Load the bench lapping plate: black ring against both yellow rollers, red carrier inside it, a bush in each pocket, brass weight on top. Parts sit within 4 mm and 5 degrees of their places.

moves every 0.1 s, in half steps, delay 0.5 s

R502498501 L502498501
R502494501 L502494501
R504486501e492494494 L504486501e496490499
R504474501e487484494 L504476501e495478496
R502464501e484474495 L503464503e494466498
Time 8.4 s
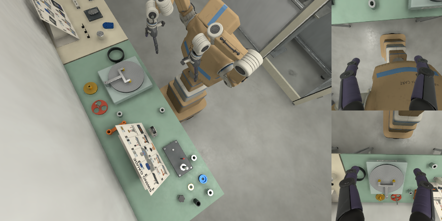C572 R497710431500600500549500413126t500426646i500574647e525643481 L556704379500600500451500587126t500575646i500426647e606639352

R502454501e489468491 L502454501e496460502
R503444503e497462487 L502444501e498454509
R504444501e503460487 L503444500e501454511
R504450501e502460488 L504450501e499458507
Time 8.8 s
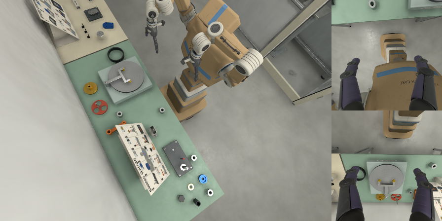C572 R497708431500600500549500413126t500426646i500574647e525642481 L556702379500600500451500587126t500575646i500426647e606638353

R503454500e501460493 L504454501e497458503
R503456500e499460494 L502456501e494460501
R502454501e501458496 L502454501e496458502
R502456501e500458497 L502456501e496458499
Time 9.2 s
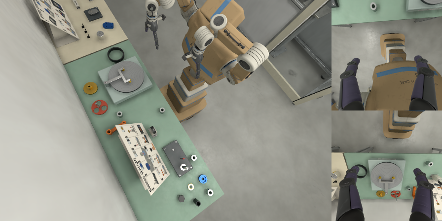C572 R497698431500600500549500413126t500426646i500574647e523635480 L556692379500600500451500587126t500575646i500426647e606630353

R502458501e498458496 L502458501e496458499
R502454501e500458497 L502454501e496458499
R503454503e500458497 L504456501e496458499
R504456501e500460497 L504456501e496460499
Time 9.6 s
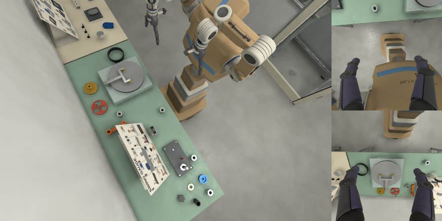C572 R497690431500600500549500413126t500426646i500574647e524627479 L556684379500600500451500587126t500575646i500426647e606621354

R504454501e501458496 L503454500e496458502
R503456500e498460496 L502456501e494460501
R502454501e499458494 L502454501e494458501
R502456501e498458496 L502454501e496458499
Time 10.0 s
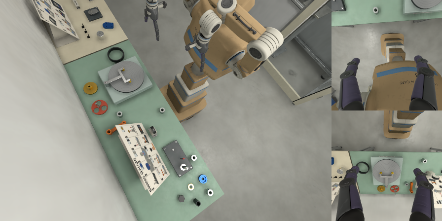C572 R497680431500600500549500413126t500426646i500574647e524617479 L556673379500600500451500587126t500575646i500426647e606612354

R503456503e500458497 L503456500e494460498
R504460501e496460499 L504460501e492462494
R504468501e489464504 L504470501e490466487
R503480500e492478501 L503482503e492478491
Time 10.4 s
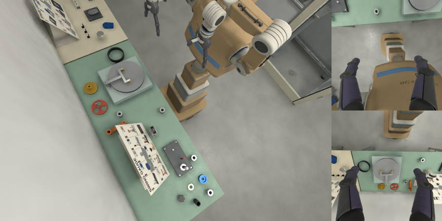C572 R497671431500600500549500413126t500426646i500574647e524608479 L556665379500600500451500587126t500575646i500426647e605603354

R502492501 L502492501e495492496
Le499502502
hold
hold
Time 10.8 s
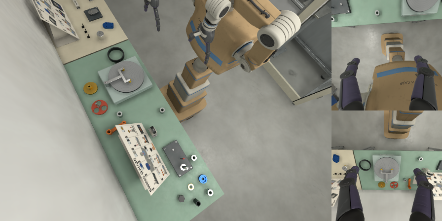C572 R497663431500600500549500413126t500426646i500574647e524599479 L556657379500600500451500587126t500575646i500426647e605595353

hold
B501500502
B505499510
B511497522
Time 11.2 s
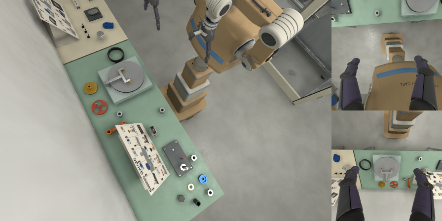C572 R497661431500600500549500413126t500426646i500574647e523596480 L556655379500600500451500587126t500575646i500426647e604592352

B517496535
B523495547
B528494558
B532494566
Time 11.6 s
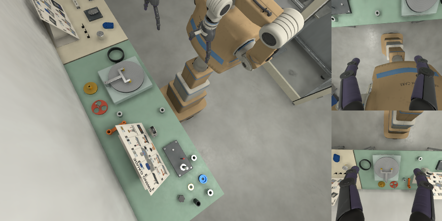C572 R497661430500600500549500413126t500426646i500574647e523596480 L556655379500600500451500587126t500575646i500426647e604592352

B536493573
B538493578
B538493579
B539493579
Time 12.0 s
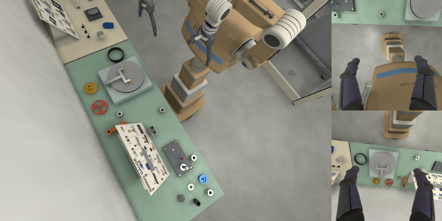C572 R492661419500600500557500418126t500426646i500574647e512597470 L555655374500600500443500582126t500575646i500426647e605592351

B538493576
B534493569
B530494562
B524495550
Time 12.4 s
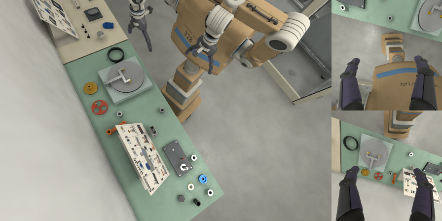C572 R482661389500600500575500433126t500426646i500574647e494597447 L555655359500600500426500567126t500575646i500426647e609592348

B519496539
B513497526
B506498512
hold
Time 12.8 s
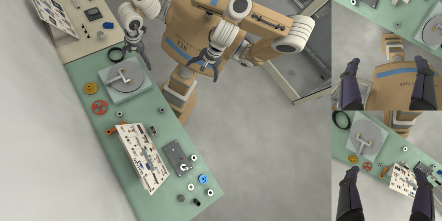C572 R481661359500600501587500451126t500426646i500574647e479596418 L558655346500600500413500549126t500575646i500426647e613592347

hold
hold
hold
hold
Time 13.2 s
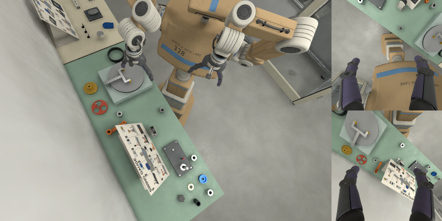C572 R482661346500600501591500459126t500426646i500574647e474596402 L560655340500600500409500541126t500575646i500426647e616592347

hold
hold
hold
Rt500499499i500501499
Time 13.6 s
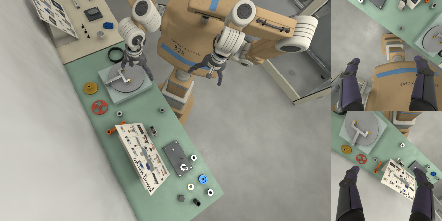C572 R483661346500600500592500460126t500426646i500574647e474596401 L561655340500600500408500540126t500575646i500426647e616592347

Rt500493496i500508496
Rt500483490i500518491
Rt500477484i500524485
Rt500480484i500521485
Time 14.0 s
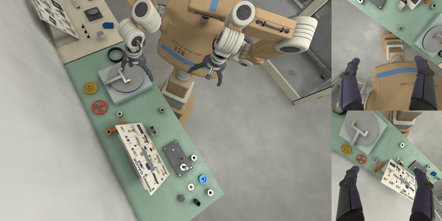C572 R482661346500600500592500460126t500426646i500574647e474596400 L560655340500600500408500540126t500575646i500426647e615592347

Rt500489490
hold
hold
hold
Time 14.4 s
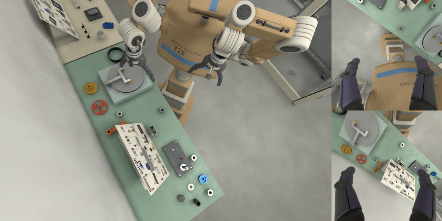C572 R482661346500600500592500460126t500414639i500586641e474596400 L560655340500600500408500540126t500575646i500426647e615592347

hold
R497504500501498498500
R487514500501496496500
R478526498499494492500
R467538496500490487500
R456554498500488484500e432544489
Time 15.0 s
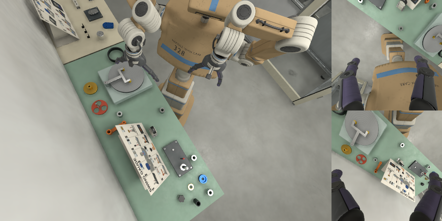C572 R482661346500600500592500460126t500399627i500601629e474596400 L560655340500600500408500540126t500575646i500426647e615592347

R446570500499488482500e414558492
R439586505498488478500e405572500
R436602510496488476500e402584511
R430620523493492477500e397600523
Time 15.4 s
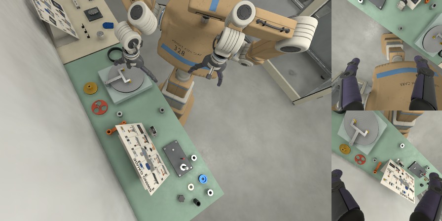C572 R480664345503600501593497462126t500398627i500601629e470598400 L561655340500600500408500540126t500575646i500426647e615592347

R430628536492496478500e403608538
R430640552491498480500e412614555
R428650570491502482500e421620573
R432652591492508488500e436616592
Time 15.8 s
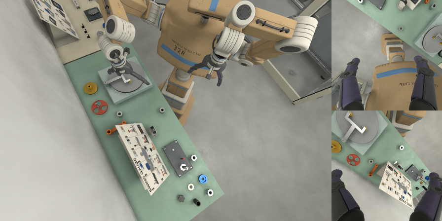C572 R471676344514599502594487469126t500398627i500601629e453609399 L560655340500600500408500540126t500575646i500426647e615592347

R434648614494512495500e452606610
R439640633497514500500e472592621 Le494502501
R442626651499516507500e486572630
R448610666503516513500e506552633
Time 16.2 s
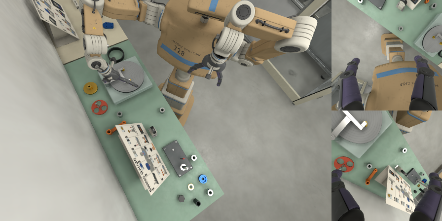C572 R455706351533594498591467476126t500398627i500601629e433631407 L560655340500600500409500540126t500575646i500426647e616592347

R451590682507516516500e519530633
R456570685512514520500e529510621
R464548682516512521500e533496609
R468528680518510522500e539480595 Le493500499
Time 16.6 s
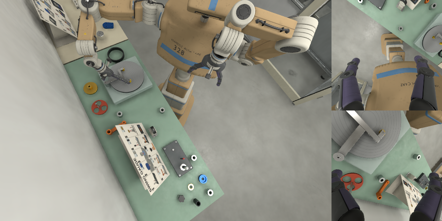C572 R441738373539592492587461471126t500398627i500601629e422654430 L560655340500600500408500540126t500575646i500426647e616591346

R475510665519508521500
R479496645519506521500
R483490623519504518500
R490486592516502513500e521470528
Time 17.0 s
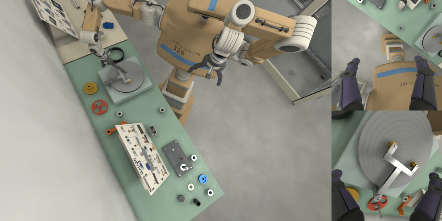C572 R431756404530595492587469462126t500398627i500601629e426661457 L560655340500600500408500540126t500575646i500426647e616592347

R494486567511500509500e516478518
R499490540508500506500e508486509
R502494517
hold
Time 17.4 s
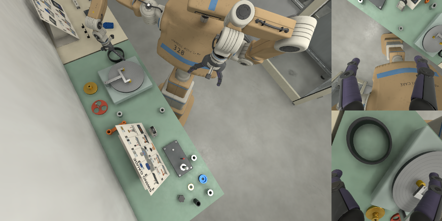C572 R423762444514599504587489453126t500398627i500601629e434656475 L560655340500600500408500540126t500575646i500426647e615592346

hold
hold
hold
R503496500
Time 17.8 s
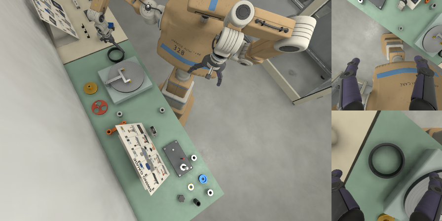C572 R421760459507599512587499452126t500398627i500601629e439651481 L560655340500600500408500540126t500575646i500426647e615592346

R506494499
hold
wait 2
R502508501503500500500t500511509i500488508
R503524500505500497500t500512510i500487508
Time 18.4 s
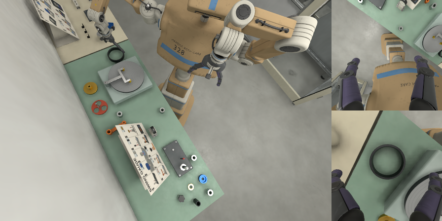C572 R421760460507599512587500451126t500398627i500601629e438651480 L560655340500600500409500540126t500575646i500426647e615592346

R503544500511500493500t500508506i500489507
R503556500518500491500t500506504i500493504
R501550498516500493500t500503502i500498501
R503534500510500498500t500507504i500488506
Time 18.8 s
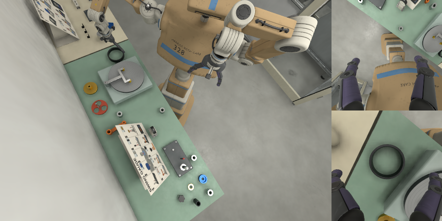C572 R421760459507599512587500451126t500398627i500601629e439650481 L560655340500600500408500540126t500575646i500426647e615592346

R503514503503500500500t500499499i500499500
R505502504t500499500i500503499
Ri500506497
hold
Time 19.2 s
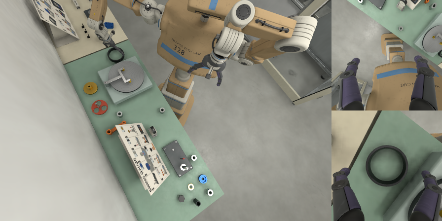C572 R422770459513597522587500452126t500411636i500588638e432656472 L560655340500600500408500540126t500575646i500426647e615592346

hold
hold
R501512498t500506504i500495504
R503528500
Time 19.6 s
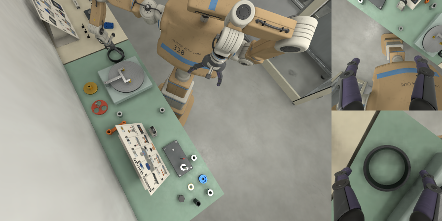C572 R422773460514596524587500451126t500412637i500586639e429659466 L560655340500600500409500540126t500575646i500426647e616592346

R503536500t500506504i500494504
R503534500t500504503i500493504
R502522501t500504502i500493504
Rt500503502i500494503
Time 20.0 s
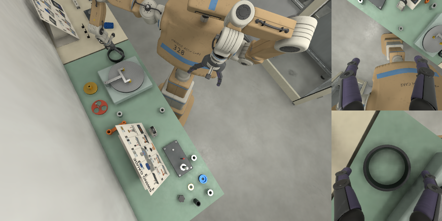C572 R422774459513596524587500451126t500412638i500588638e429659466 L560655340500600500408500540126t500575646i500426647e615592346

Rt500503502i500494503
Rt500503501i500499500
Rt500504502
Rt500504501
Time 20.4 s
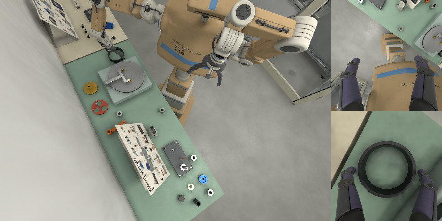C572 R422782459514596524587500451126t500419643i500581643e427663461 L560655340500600500408500540126t500575646i500426647e616592346

Rt500504501i500501500
Rt500505502i500491504
Rt500516505i500470508
Rt500529506i500451507
Rt500533506i500448506
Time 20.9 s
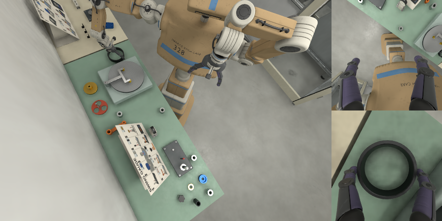C572 R422782459513596524587500451126t500424645i500578644e427664460 L560655340500600500408500540126t500575646i500426647e616592346

Rt500537505i500445506
Rt500537504i500445505
hold
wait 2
R506476499
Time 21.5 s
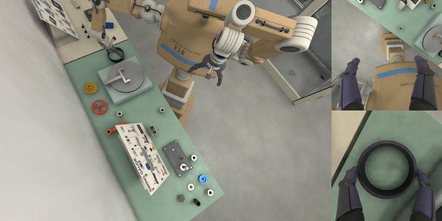C572 R422782459513596524587500451126t500427646i500574645e427664460 L560655340500600500408500540126t500575646i500426647e616592346

R508452496
R516420487502506501500
R527400473500516500500
R543390453500528500500
R556404437501538498500e513488526
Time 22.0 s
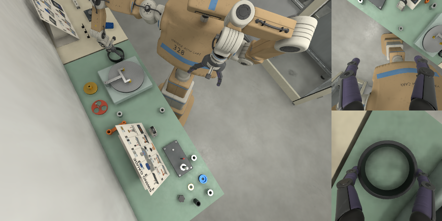C572 R421782459514596524587500451126t500428646i500575645e427664460 L560655340500600500408500540126t500575646i500426647e616592346

R566426422500544497500e504504501
R574446411500546497500e491506482
R581458406500546497500
R586466405500546497500
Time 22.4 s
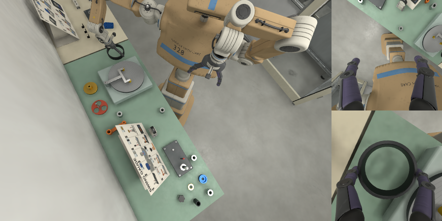C572 R425765455514596523583500445126t500428646i500575645e430657469 L560655340500600500408500540126t500575646i500426647e616592346

R586468402498546499500
R586472402498546499500
R580490410500536497500
R570512423498524496500
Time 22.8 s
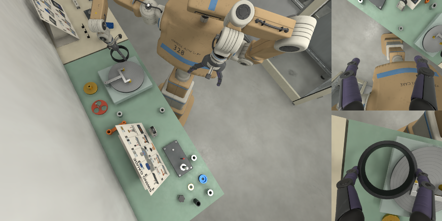C572 R439752438521596517563501422126t500428646i500575645e432656471 L560655340500600500408500540126t500575646i500426647e615592346

R547530451
R522536479498504499500
R507522498
hold
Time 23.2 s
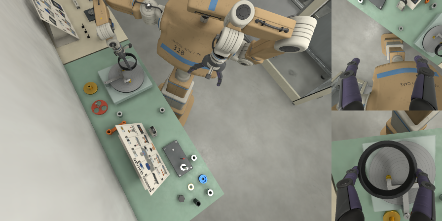C572 R455747419524596510535501406126t500428646i500575645e427659460 L560655340500600500408500540126t500575646i500426647e615592346

hold
hold
R503494500
hold
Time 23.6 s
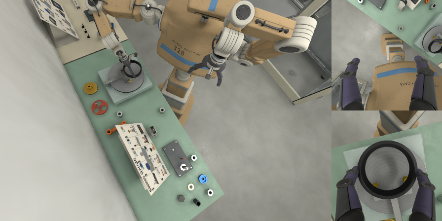C572 R463754410526596508527501404126t500428646i500575645e424665448 L560655340500600500409500540126t500575646i500426647e615592346

R502504501
R500518503498500499500
R500530503
R500536503
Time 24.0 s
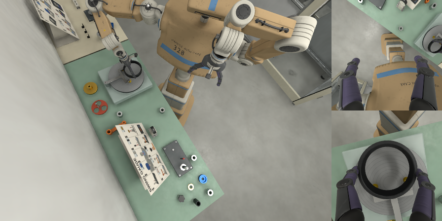C572 R463754410526596508527500404126t500428646i500575645e424665448 L560655340500600500408500540126t500575646i500426647e615592346

R500532503
R498518499
R498504499
R500496500
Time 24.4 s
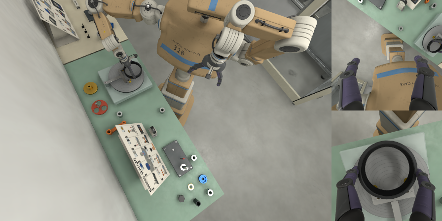C572 R463758410527596507527500404126t500428646i500575645e424666447 L560655340500600500408500540126t500575646i500426647e615592346

hold
hold
R502500501t500527505i500459507
Rt500509503i500486505
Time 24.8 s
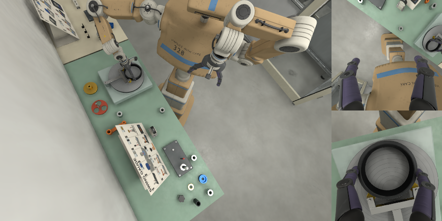C572 R462764410527596507527500404126t500428646i500575645e424669446 L560655340500600500408500540126t500575646i500426647e615592346

R502498501t500499500i500501500
Rt500497500i500503499
Rt500496499i500504498
Rt500490495i500508495
Ri500508495
Rt500495497i500502498
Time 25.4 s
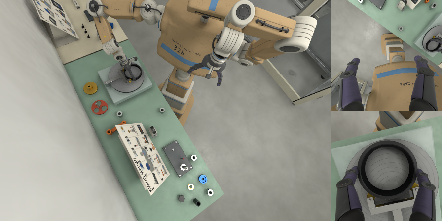C572 R462764410527596507527500404126t500426645i500577645e424669446 L560655340500600500408500540126t500575646i500426647e615592346

Ri500499501
hold
Ri500498501
Rt500501500
hold
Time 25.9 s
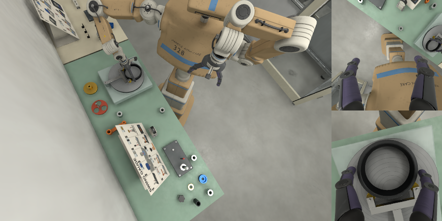C572 R462764410527596507527499404126t500419642i500583642e424669446 L560655340500600500408500540126t500575646i500426647e615592346

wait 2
R498478496t500504503i500495503
R492458488500498500500t500510505i500489505
R479452472499492504500t500510505e494480488
R467456458497484510500t500509503i500491503e494484469
R460466447495474516500t500506501i500486501
R455474444492468519500t500505500i500487500
